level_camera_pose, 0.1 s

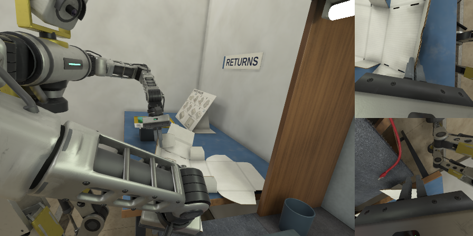R -3 359 332, -18 87 46, -98 -18 -4, 13. L -46 302 683, 21 92 -34, -98 21 -3, 3. Base. Camera 1174, 3 25 97, 100 -10 0
R499590333482587546402482496013 L488575421521592466402521497003 B500500500

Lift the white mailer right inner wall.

R499591336482587546402482496013 L488576421521592467402521496000
